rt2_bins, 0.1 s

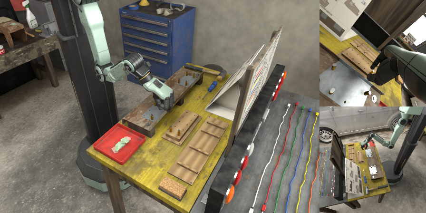R 546 103 930, 5 3 -100, 89 46 6, 8, tips 20 37 148, 21 76 150, 8 52 89, -14 48 80. Base. Camera 1221 -414 1628, -63 46 -63, 60 80 -1

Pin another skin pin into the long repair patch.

0 143 126 126 129 129 119 238 128 128 128 128 128 128 128 128 128 128 128 128 128 128 128
